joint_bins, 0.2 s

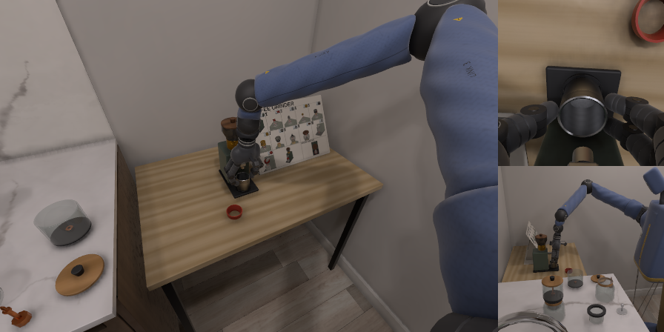R joints 116 36 -126 110 -59 4 63, 782 -206 74, 17 3 -98, -14 99 1, 52, tips 0 -38 177, 15 37 178, -15 37 178. Torso joints 565. Base. Head -17 37. Camera 140 -31 635, 76 -23 -61, -30 -96 0

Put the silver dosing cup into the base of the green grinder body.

128 128 128 128 128 128 128 106 128 124 128 128 132 128 128 133 128 128 128 128 128 128 128
